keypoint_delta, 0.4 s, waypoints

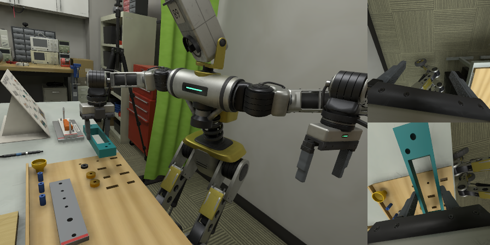R -291 322 758, 0 100 0, 82 0 57, 55. L 353 235 453, 0 100 0, -95 0 -32, 110. Base. Camera 441, 3 30 95, 99 -11 0

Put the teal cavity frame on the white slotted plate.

R396475611508501507490501494 L500500500 B500500500
